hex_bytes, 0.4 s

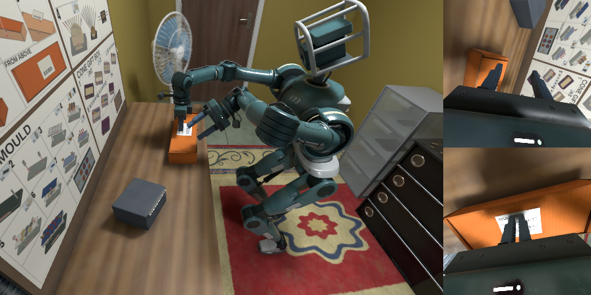R -116 561 787, -2 100 -2, -6 1 100, 8. L -42 474 650, -76 56 -33, -55 -82 -14, 60. Base. Camera 634, 7 64 77, 99 -11 0

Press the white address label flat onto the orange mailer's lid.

800800800800800800EB3820811809800800800753800800800
